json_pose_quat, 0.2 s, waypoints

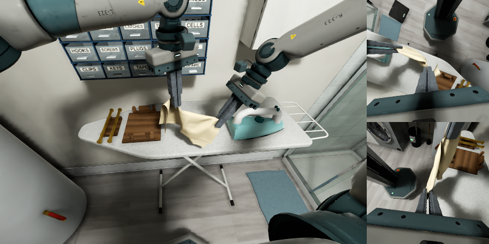R 454 -260 1044, -1 50 -86, 100 -5 -5, 7. L 501 -119 1136, -4 -2 -100, -30 95 -1, 2. Base. Camera 133 -27 1423, 68 -21 -71, -30 -95 0
{"right": {"position": [0.454, -0.260, 1.044], "rotation": [0.195, -0.704, -0.660, -0.174], "gripper": 0.007}, "left": {"position": [0.501, -0.119, 1.136], "rotation": [0.021, 0.151, -0.988, 0.006], "gripper": 0.002}, "base": [0.000, 0.000, 0.000]}

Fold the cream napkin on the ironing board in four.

{"right": {"position": [0.451, -0.289, 1.045], "rotation": [0.106, -0.744, -0.652, -0.100]}, "left": {"position": [0.494, -0.128, 1.098], "rotation": [0.037, 0.177, -0.983, 0.008], "gripper": 0.003}}
